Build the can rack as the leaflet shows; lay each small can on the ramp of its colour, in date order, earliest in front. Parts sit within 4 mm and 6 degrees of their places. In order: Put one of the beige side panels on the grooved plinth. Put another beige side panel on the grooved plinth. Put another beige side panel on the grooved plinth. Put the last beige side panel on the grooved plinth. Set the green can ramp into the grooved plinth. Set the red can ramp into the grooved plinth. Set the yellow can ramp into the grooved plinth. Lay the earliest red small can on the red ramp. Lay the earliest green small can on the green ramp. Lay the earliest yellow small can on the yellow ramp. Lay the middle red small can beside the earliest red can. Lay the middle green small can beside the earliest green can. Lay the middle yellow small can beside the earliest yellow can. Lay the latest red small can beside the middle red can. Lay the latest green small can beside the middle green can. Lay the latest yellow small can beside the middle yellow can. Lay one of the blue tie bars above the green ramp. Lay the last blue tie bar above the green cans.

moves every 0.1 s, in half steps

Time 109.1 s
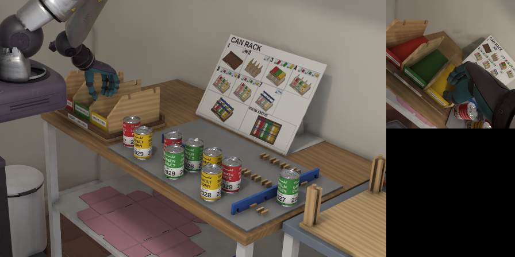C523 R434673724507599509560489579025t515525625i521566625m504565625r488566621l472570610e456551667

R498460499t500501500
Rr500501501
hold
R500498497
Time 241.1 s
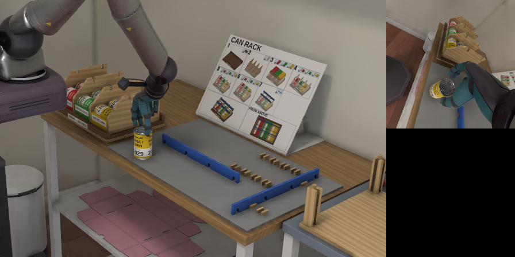C523 R471684680500600500459500591064t515507624i524586626m507586625r490540566l479540560e453561614

R498548499
R500540500
R498526499
R497512500
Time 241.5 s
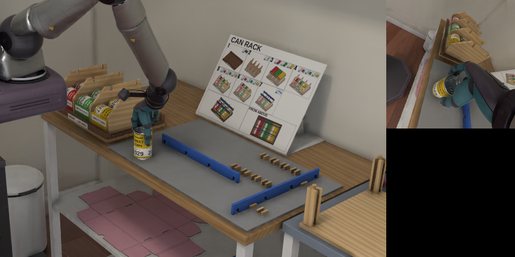C523 R471691680500600500459500591064t515507624i524586626m507586625r490540566l479540560e457567614

hold
hold
Rt500506500i499496499m500494500
Rt500512500i499490499m500488500
Rt500512500i500489500m500488500
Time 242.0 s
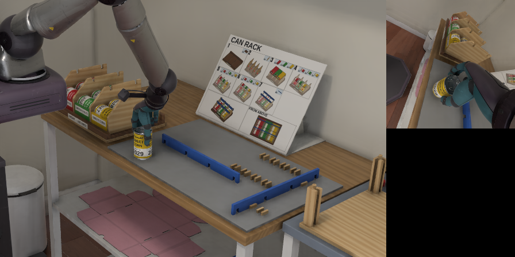C523 R471691680500600500459500591054t515512625i523582625m507581625r490540566l479540560e457567614

Rt500499500i500488500m500489500
Rt500502499i500499500m499498499r500501499
Rt500511498i499499499m499497498r500501498l500500498
Rt501522497i499499499m499497498r500500497
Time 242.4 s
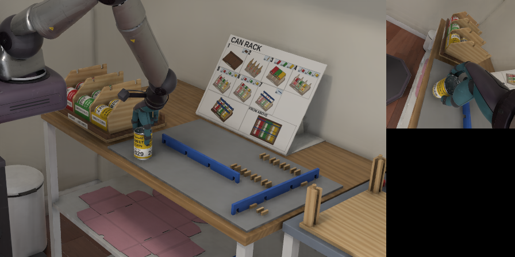C523 R471691680500600500459500591049t515512624i524577625m506577625r490540565l479540559e457567614

Ri499495499m500494498r500500497l501500497
R497496500i500491499m500490498r500500497
R497480500m500489498r500500497l501501498
R497460500i499490499r500500497l500500498
